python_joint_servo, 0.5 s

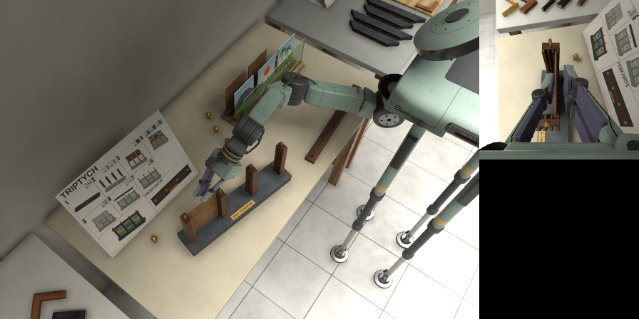R joints -27 100 -67 74 -106 74 25, 521 684 231, 17 68 -71, 97 -23 1, 13. Torso joints 607. Base. Camera 89 1081 1360, 31 -42 -85, -80 -59 0
arm.servo_j([-0.478, 1.747, -1.167, 1.283, -1.851, 1.299, 0.438])
arm.gripper.move(0.013)
torso.move(0.607)
base.move(0.000, 0.000, 0.000)

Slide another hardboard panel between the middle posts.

arm.servo_j([-0.293, 1.813, -1.036, 1.346, -1.683, 1.432, 0.308])
arm.gripper.move(0.020)
